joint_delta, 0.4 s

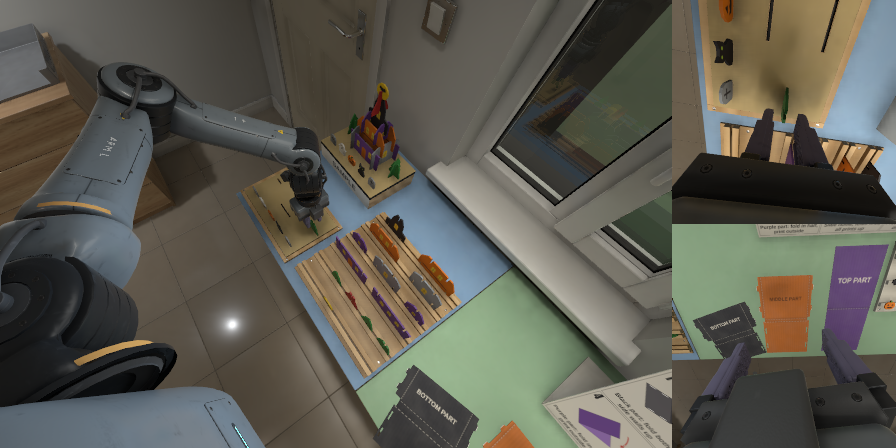R joints -35 129 8 125 -46 9 143, 370 -385 254, 0 0 -100, 0 -100 0, 94. L joints 81 61 -114 98 -59 -9 27, 421 389 86, 0 1 -100, 99 -15 0, 28. Torso joints 549. Base. Head 47 63. Camera 203 47 837, 31 34 -89, 74 -68 0

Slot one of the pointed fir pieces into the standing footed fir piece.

L512485510572466473581500 B500500500 E500500
